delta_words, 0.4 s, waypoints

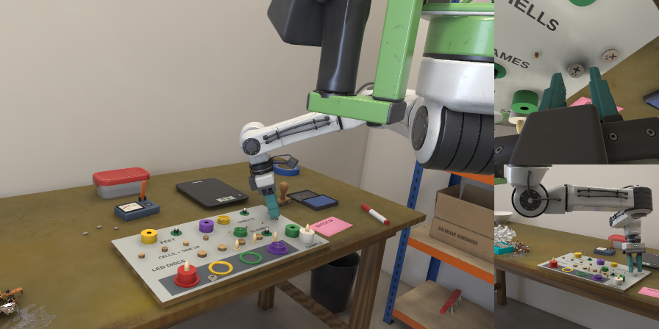R 112 450 1047, 34 94 -1, 4 -1 100, 31. Camera 1234, 2 29 96, 100 -7 0

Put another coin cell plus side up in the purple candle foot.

R right 4 down 11 tipnear 2 tipleft 1
